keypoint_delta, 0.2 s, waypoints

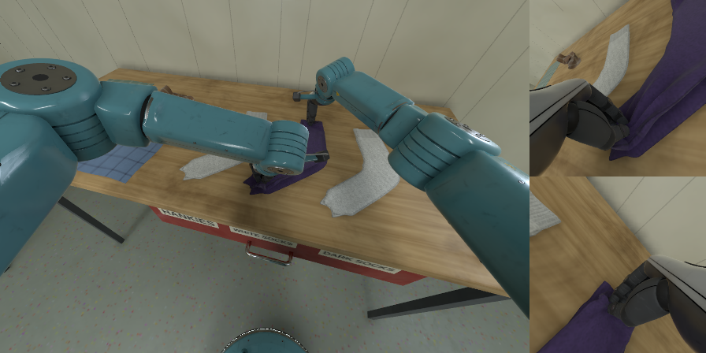R 159 389 577, 0 100 0, 7 0 100, 0, tips 13 44 122, 18 56 125, 4 55 124. L -3 390 317, 0 100 0, 45 0 -89, 0, tips 16 -44 122, 20 -58 126, 4 -52 123. Base. Head 0 50. Camera 1211, 0 77 64, 100 0 0

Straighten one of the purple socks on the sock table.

R500500500499500494500500506t502491503i503500500m501503502 L500500500503500493497500506t499510502i501501499m500493502 B500500500
